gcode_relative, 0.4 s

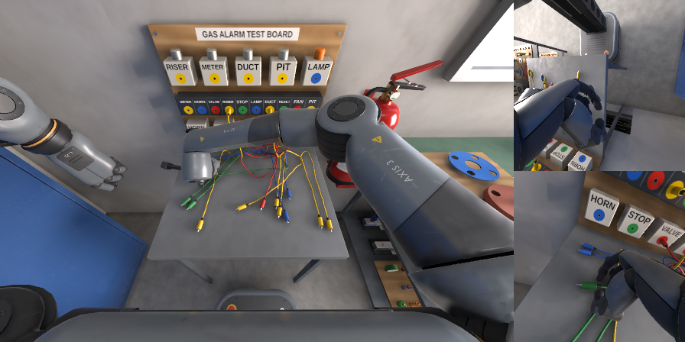R 529 198 768, 4 27 -96, 98 -21 -2, 7, tips 18 30 107, 25 63 109, 6 44 75, -13 40 67. L 407 372 955, 62 30 -72, 44 63 64, 7, tips 17 -30 107, 25 -63 108, 6 -44 75, -13 -40 67. Base. Head 0 50. Camera 127 0 1282, 65 0 -76, 0 -100 0

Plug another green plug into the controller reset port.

T1 G91 G1 X0.6 Y0.6 Z-9.2 A0.0 B0.0 C0.0 S6.8
T2 G91 G1 X0.0 Y0.0 Z0.0 A0.0 B0.0 C0.0 S6.8
